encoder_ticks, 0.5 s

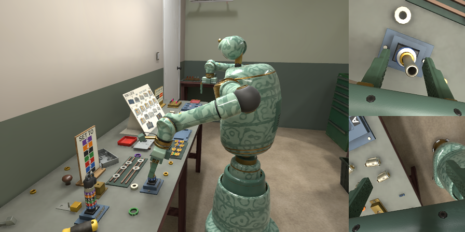R joints 132 82 -111 119 -122 118 -98, 399 -398 198, 1 0 -100, -100 -10 -1, 110. L joints 84 124 -97 113 101 -57 29, 255 625 75, 30 12 -95, 39 -92 0, 49. Torso joints 267. Base. Camera -201 1285 558, 45 -84 -30, -88 -48 0
3546,2983,780,3406,663,3389,928,110,3003,3463,942,3336,3197,1402,2376,49,267,0,0,2048

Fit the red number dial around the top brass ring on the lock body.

3545,2982,779,3405,664,3388,928,110,2890,3438,1220,3341,3373,1164,2592,49,267,0,0,2048
